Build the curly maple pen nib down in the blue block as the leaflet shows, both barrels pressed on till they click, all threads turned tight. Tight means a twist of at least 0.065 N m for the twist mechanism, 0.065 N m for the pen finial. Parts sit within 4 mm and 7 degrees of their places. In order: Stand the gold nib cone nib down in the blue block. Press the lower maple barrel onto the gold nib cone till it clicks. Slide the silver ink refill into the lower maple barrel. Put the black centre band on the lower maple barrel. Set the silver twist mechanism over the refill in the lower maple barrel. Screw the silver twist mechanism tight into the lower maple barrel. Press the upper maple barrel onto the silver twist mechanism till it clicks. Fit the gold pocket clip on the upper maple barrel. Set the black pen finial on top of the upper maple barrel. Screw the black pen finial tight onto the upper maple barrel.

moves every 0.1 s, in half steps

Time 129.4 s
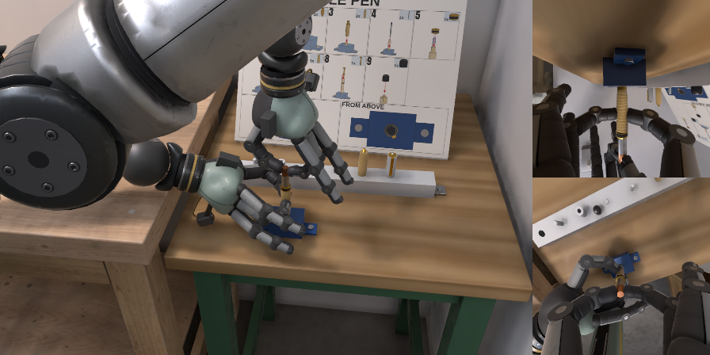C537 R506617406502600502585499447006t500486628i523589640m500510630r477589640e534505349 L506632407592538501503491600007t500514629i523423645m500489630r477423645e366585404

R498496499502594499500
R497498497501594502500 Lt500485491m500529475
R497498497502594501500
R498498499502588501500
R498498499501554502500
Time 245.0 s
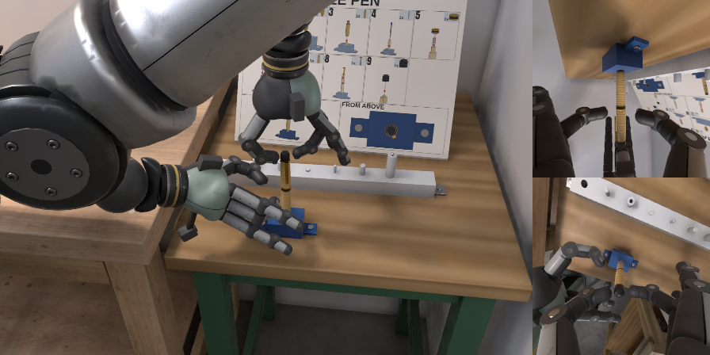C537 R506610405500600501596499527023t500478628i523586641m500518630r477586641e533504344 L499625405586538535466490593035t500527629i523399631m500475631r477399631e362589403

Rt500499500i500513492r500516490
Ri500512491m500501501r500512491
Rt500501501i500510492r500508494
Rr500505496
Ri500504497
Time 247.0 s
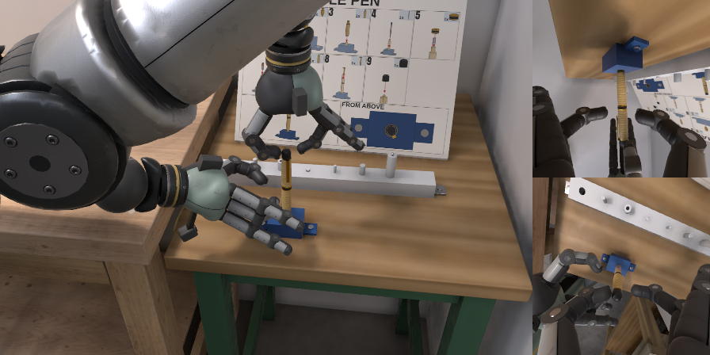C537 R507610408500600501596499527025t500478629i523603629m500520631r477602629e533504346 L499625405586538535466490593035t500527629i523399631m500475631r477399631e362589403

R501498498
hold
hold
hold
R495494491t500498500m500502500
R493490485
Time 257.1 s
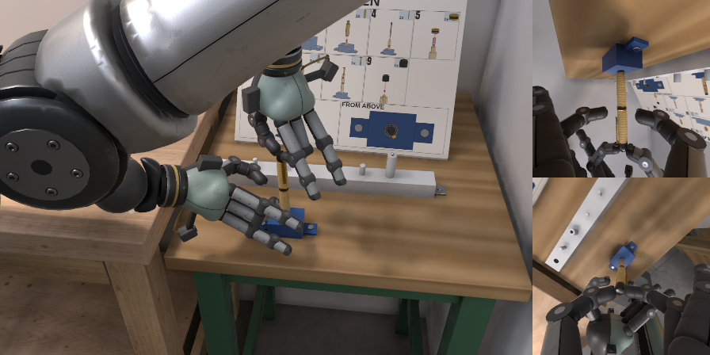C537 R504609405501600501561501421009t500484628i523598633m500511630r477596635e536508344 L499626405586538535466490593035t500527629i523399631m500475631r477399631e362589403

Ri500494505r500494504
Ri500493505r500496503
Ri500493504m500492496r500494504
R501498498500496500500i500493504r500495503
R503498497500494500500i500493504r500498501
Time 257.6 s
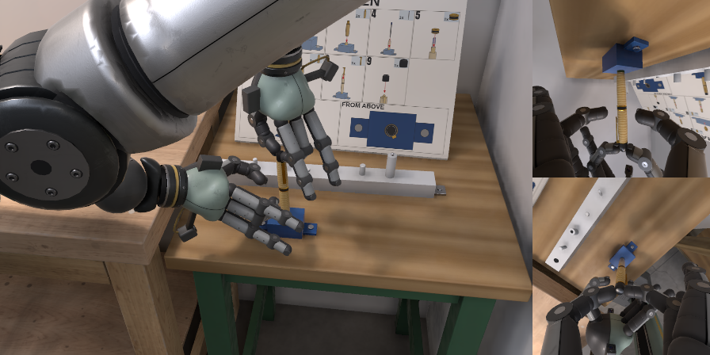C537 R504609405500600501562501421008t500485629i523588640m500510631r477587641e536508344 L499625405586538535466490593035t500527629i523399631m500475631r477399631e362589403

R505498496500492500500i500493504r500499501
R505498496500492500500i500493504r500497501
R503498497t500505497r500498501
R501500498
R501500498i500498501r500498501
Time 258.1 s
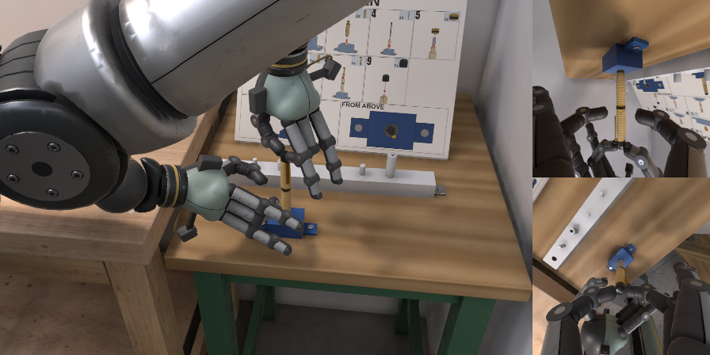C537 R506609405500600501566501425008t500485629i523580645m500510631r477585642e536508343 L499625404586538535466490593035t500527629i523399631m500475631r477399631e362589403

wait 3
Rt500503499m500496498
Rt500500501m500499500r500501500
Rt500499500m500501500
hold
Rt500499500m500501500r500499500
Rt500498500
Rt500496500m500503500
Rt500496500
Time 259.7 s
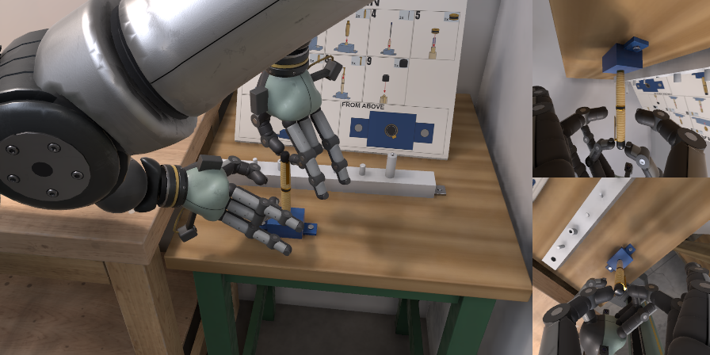C537 R506609404500600501566501424017t500481629i523593636m500516631r477595635e536508343 L499625404586538535466490593035t500527629i523399631m500475631r477399631e362589403

Ri500508493r500507495
Ri500505496r500504497
hold
hold
Rt500497500m500503499
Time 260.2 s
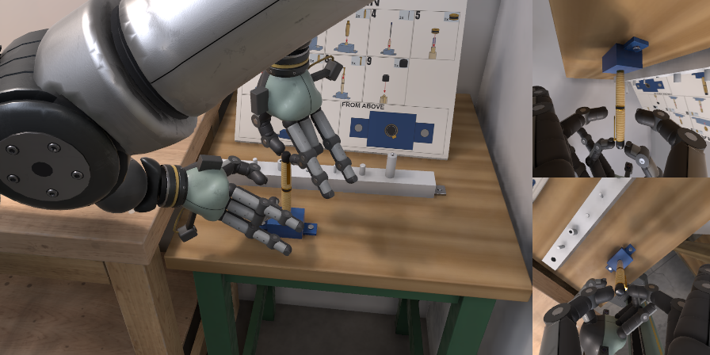C537 R506609405500600501566501424017t500482629i523602629m500516631r477602630e536508343 L499625405586538535466490593035t500527629i523399631m500475631r477399631e362589403

Rt500493500m500507499
Rm500507500
Ri500500499
hold
Ri500501499
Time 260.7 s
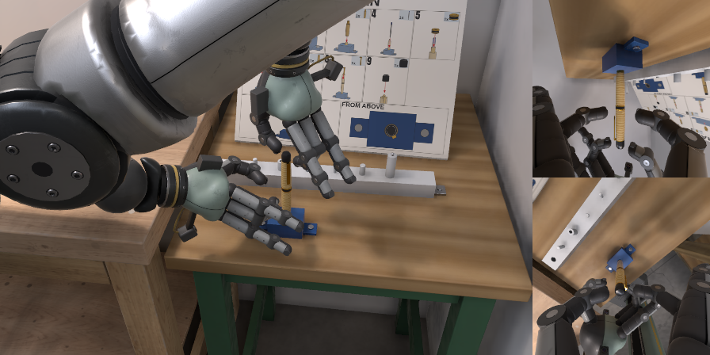C537 R506609405500600501566501424031t500475628i523599632m500523631r477602630e536508343 L499625405586538535466490593035t500527629i523399631m500475631r477399631e362589403

Rm500501500
Ri500503498
Ri500503497
Ri500502498
hold
hold
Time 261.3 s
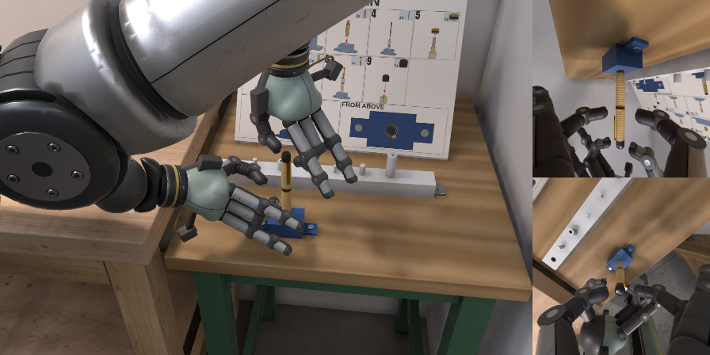C537 R506609405500600501566501424032t500475628i523602629m500524631r477602630e536508343 L499625405586538535466490593035t500527629i523399631m500475631r477399631e362589403

R499478496t500496501m500503500 L483480491t500503500m500496500
R499456496t500493501m500507500 L466458485t500506500m500493500
R497434497t500491502m500508501 L454442478t500507502m500493501
R495424497m500506501 L449440478
R498424499 L457448482
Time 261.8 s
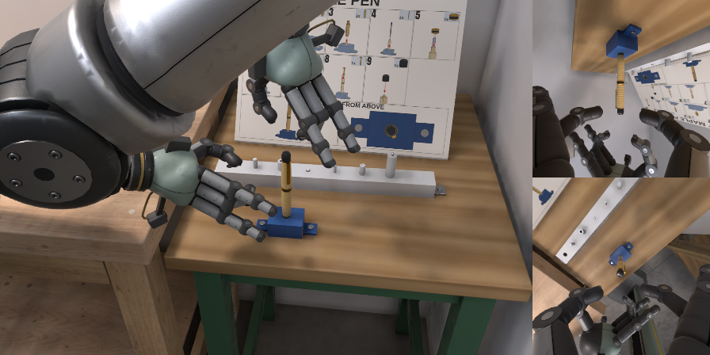C537 R506595404500600501565501424048t500467630i523603629m500532632r477602630e533502338 L489613400586538535466490593048t500534630i523399631m500468632r477399631e354586406

R499434498 L469462486
R501446498 L485478492
R499462498
R499478498
L498498499
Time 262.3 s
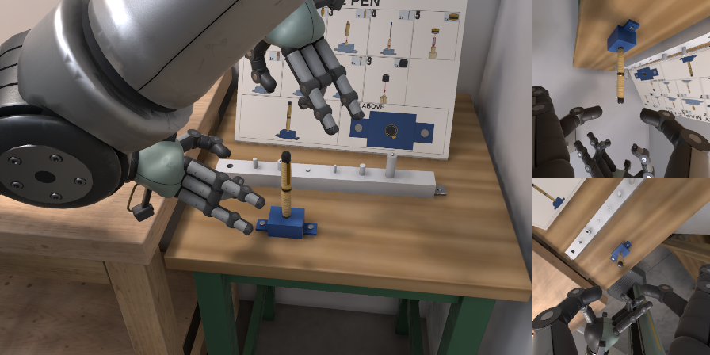C537 R506584404500600501565501424050t500465631i523603629m500532632r477602630e529496334 L486610399586538535466490593049t500534631i523399631m500468632r477399631e351585407

hold
L498498499502498499500
hold
L499498496500500500500
hold
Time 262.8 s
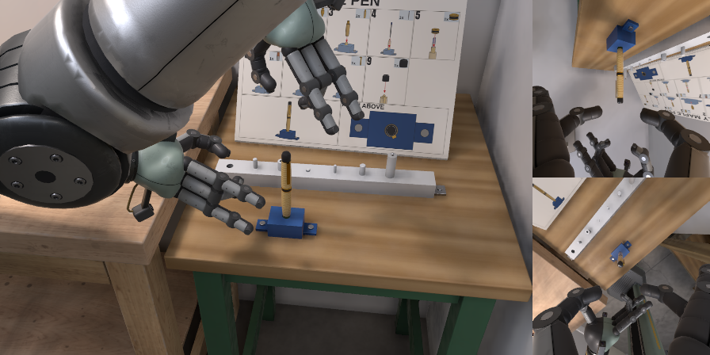C537 R506584404500600501565501424050t500465631i523603629m500532632r477602630e529496334 L486610399585538536465490593049t500534631i523399631m500468632r477399631e351585407

hold
hold
hold
hold
hold
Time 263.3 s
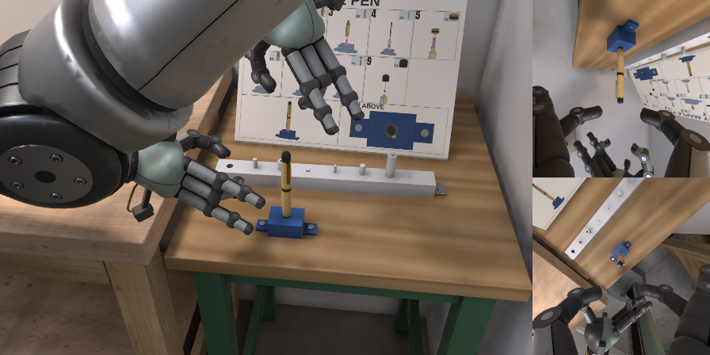C537 R506584404500600501565501424050t500465631i523603629m500532632r477602630e529496334 L486610399585538536465490593049t500534631i523399631m500468632r477399631e351585407

hold
hold
hold
hold
hold
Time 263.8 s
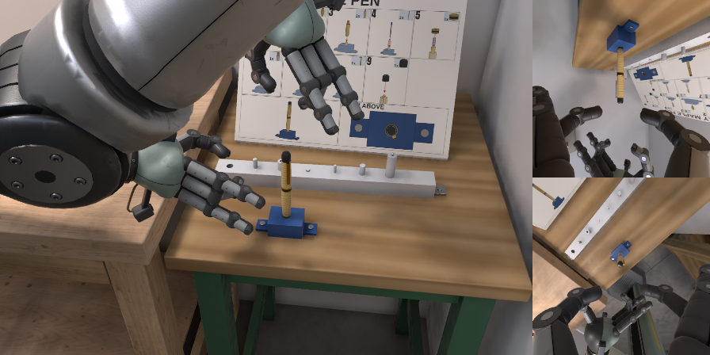C537 R506584404500600501565501424050t500465631i523603629m500532632r477602630e529496334 L486610399585538536465490593049t500534631i523399631m500468632r477399631e351585407

done
